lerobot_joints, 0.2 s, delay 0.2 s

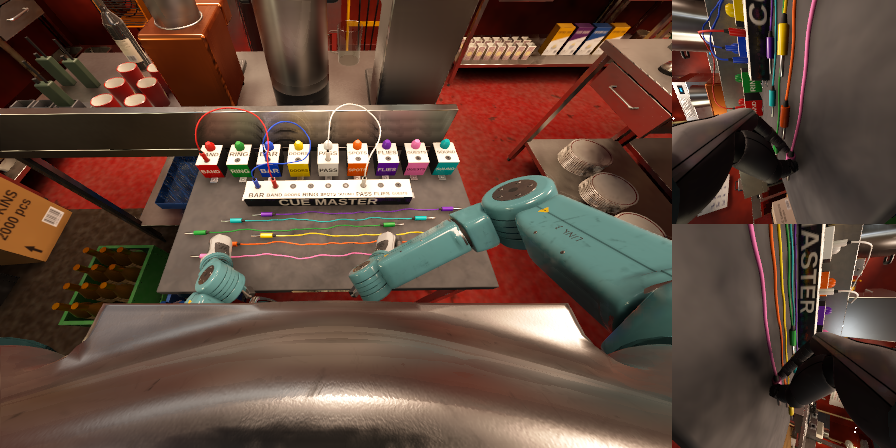R joints 60 16 -125 107 17 -114 93, 317 -187 14, 6 -70 -71, 100 8 0, 1, tips 15 35 124, 16 58 126, 6 44 69. L joints -22 19 -16 117 -44 -67 17, 308 351 13, 3 70 -71, -100 3 0, 0, tips 15 -36 124, 16 -60 125, 7 -44 71. Torso joints 453. Base. Head 0 62. Camera 93 0 610, 47 0 -88, 0 -100 0
{"right_j1.pos": 60.2, "right_j2.pos": 15.7, "right_j3.pos": -125.0, "right_j4.pos": 106.6, "right_j5.pos": 16.8, "right_j6.pos": -114.1, "right_j7.pos": 92.6, "right_grip.pos": 1, "right_thumb_x.pos": 15.0, "right_thumb_y.pos": 34.8, "right_thumb_z.pos": 124.2, "right_index_x.pos": 15.7, "right_index_y.pos": 58.0, "right_index_z.pos": 125.9, "right_middle_x.pos": 6.5, "right_middle_y.pos": 43.8, "right_middle_z.pos": 69.4, "left_j1.pos": -22.1, "left_j2.pos": 18.7, "left_j3.pos": -16.2, "left_j4.pos": 117.0, "left_j5.pos": -43.7, "left_j6.pos": -67.2, "left_j7.pos": 17.1, "left_grip.pos": 1, "left_thumb_x.pos": 15.0, "left_thumb_y.pos": -36.1, "left_thumb_z.pos": 124.1, "left_index_x.pos": 15.6, "left_index_y.pos": -59.6, "left_index_z.pos": 125.4, "left_middle_x.pos": 6.6, "left_middle_y.pos": -43.6, "left_middle_z.pos": 71.2, "t1.pos": 452.8, "forward.pos": 0.0, "left.pos": 0.0, "turn_left.pos": 0.0, "pan.pos": -0.1, "tilt.pos": 62.1}

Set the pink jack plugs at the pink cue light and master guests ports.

{"right_j1.pos": 68.3, "right_j2.pos": 23.1, "right_j3.pos": -120.6, "right_j4.pos": 119.3, "right_j5.pos": 21.1, "right_j6.pos": -113.5, "right_j7.pos": 93.4, "right_grip.pos": 0, "right_thumb_x.pos": 15.9, "right_thumb_y.pos": 41.8, "right_thumb_z.pos": 122.2, "right_index_x.pos": 16.7, "right_index_y.pos": 49.4, "right_index_z.pos": 123.5, "right_middle_x.pos": 6.5, "right_middle_y.pos": 43.8, "right_middle_z.pos": 65.6, "left_j1.pos": -18.0, "left_j2.pos": 18.2, "left_j3.pos": -13.1, "left_j4.pos": 128.1, "left_j5.pos": -31.9, "left_j6.pos": -77.4, "left_j7.pos": 8.3, "left_grip.pos": 0, "left_thumb_x.pos": 16.0, "left_thumb_y.pos": -41.9, "left_thumb_z.pos": 122.0, "left_index_x.pos": 16.6, "left_index_y.pos": -52.8, "left_index_z.pos": 123.6, "left_middle_x.pos": 6.7, "left_middle_y.pos": -43.7, "left_middle_z.pos": 66.3, "t1.pos": 453.7, "forward.pos": 0.0, "left.pos": 0.0, "turn_left.pos": 0.0, "pan.pos": -0.1, "tilt.pos": 61.9}
